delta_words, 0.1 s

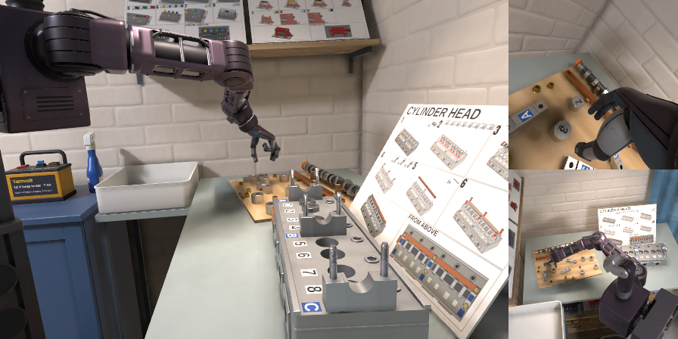R 23 190 1073, -1 100 0, 94 1 33, 45, tips 13 11 104, 20 68 105, 5 68 105, -8 34 55, -18 33 50. Base. Camera 294, -1 21 98, 100 5 0

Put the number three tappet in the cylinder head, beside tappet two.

R left 2 down 19 away 16 tipaway 0 close 1t500500500i500500500m500501500r500500500l500500500
